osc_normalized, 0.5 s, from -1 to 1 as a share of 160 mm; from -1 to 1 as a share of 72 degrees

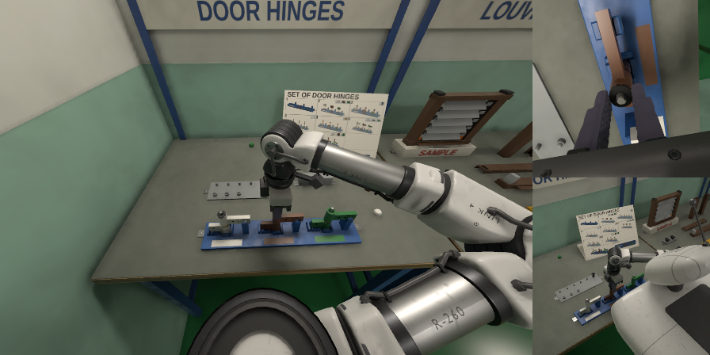R 543 -46 113, 2 0 -100, -100 0 -2, 22. Base. Camera 252 -4 519, 72 -3 -69, -4 -100 0

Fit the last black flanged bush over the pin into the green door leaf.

[0.000, 0.000, 0.040, 0.000, 0.000, 0.000, 0.35, 0.000, 0.000, 0.000]
